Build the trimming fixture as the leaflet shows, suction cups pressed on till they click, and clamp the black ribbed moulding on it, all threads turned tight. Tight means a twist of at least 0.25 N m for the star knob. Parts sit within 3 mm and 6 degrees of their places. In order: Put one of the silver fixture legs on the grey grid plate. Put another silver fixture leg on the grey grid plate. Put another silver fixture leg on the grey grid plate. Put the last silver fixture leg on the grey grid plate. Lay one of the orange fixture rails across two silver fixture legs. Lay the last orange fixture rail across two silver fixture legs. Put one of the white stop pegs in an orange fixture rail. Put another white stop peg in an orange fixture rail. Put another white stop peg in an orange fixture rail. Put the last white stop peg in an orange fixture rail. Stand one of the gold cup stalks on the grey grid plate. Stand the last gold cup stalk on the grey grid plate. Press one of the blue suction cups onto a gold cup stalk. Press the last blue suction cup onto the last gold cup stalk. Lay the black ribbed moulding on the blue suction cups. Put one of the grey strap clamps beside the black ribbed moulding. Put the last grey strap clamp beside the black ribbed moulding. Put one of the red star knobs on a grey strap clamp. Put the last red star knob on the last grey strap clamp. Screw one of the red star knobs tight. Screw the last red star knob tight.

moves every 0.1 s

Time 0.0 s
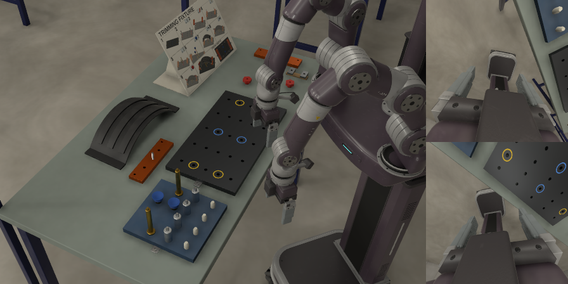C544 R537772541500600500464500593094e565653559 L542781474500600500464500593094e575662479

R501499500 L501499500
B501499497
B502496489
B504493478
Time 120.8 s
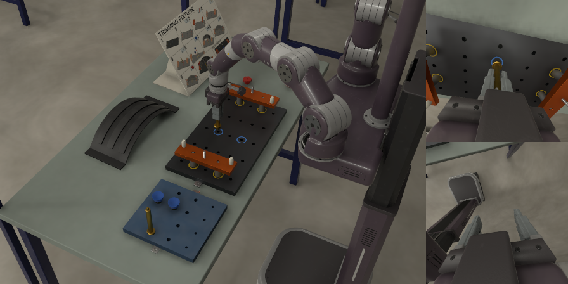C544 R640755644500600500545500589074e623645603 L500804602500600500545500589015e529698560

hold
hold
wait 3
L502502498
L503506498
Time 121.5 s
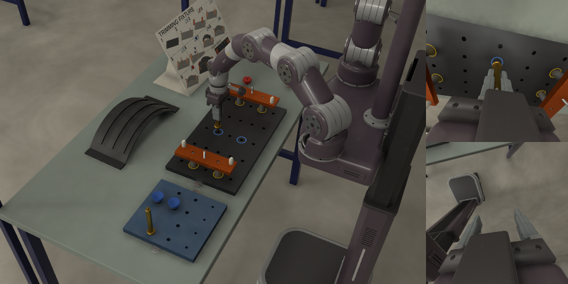C544 R640755644500600500545500589074e623645603 L501805601500600500545500589015e529699560

L502507498500500499500
L501505499
L500504499
L500504499
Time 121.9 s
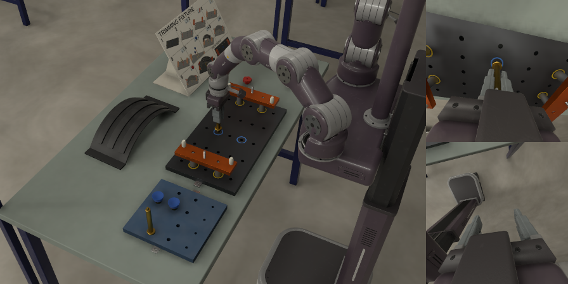C544 R640755644500600500545500589074e623645603 L501807602501600500545500589015e529701561

L501502498
L501500498
hold
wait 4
L500499498
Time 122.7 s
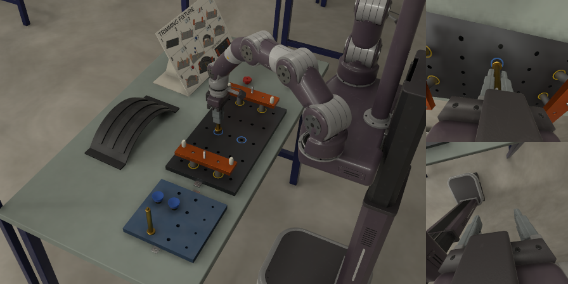C544 R640755644500600500545500589074e623645603 L501808601501600500545500589015e529701561

hold
hold
hold
L501504498
L501509498
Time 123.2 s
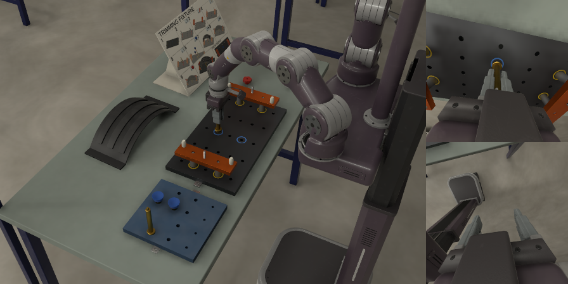C544 R640755644500600500545500589074e623645603 L501808601501600500545499589015e529702561

L501507498
L501502498500500500522
hold
hold
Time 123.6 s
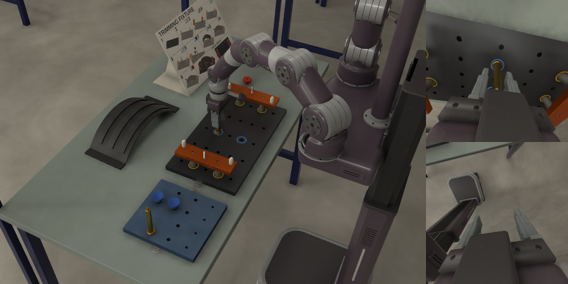C544 R640755645500600500545500589074e623645603 L501811601501600500545499589037e528703561

L500499499
L500497499
L500487499
L500476499
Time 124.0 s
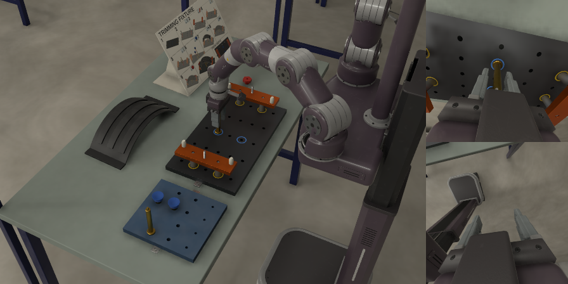C544 R640755644500600500545500589074e623645603 L501810601501600500545499589037e529702561

L500467499
L501463499
L501460499
L499462496
